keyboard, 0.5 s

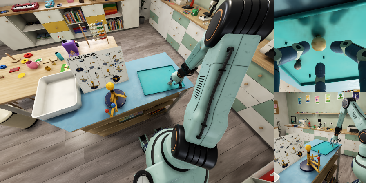R 307 650 494, -6 96 28, -88 -18 43, 40, tips 0 -28 146, 24 14 147, -25 14 147. Base. Camera 705, 0 86 52, 100 0 0

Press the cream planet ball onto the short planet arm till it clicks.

> d1 f21 x1
